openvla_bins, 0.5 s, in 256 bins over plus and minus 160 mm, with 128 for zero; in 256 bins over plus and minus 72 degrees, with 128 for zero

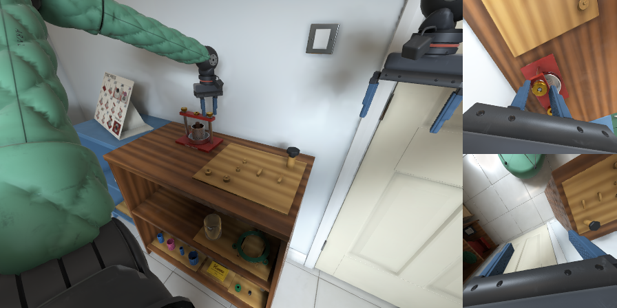R 349 -76 398, 0 84 54, -74 -36 57, 110. L -95 -181 821, -1 85 53, -92 20 -33, 38. Camera 1262, 0 -84 -54

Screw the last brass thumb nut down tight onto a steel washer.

128 128 128 128 128 128 255 128 128 128 128 138 135 42
